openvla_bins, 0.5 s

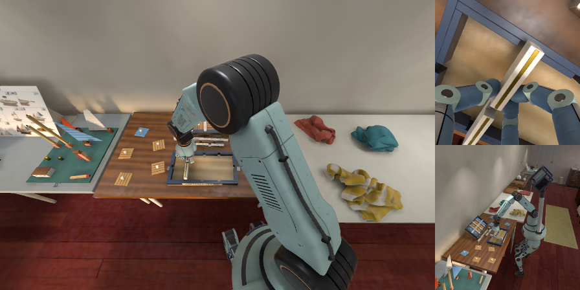R -148 69 748, -4 56 83, 100 2 4, 7, tips 0 -17 145, 6 7 142, -5 7 142. Base. Camera 713, 0 -58 -82

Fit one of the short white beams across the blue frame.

125 138 136 127 131 131 13 128 128 128 128 128 128 128 128 128 128 128 128
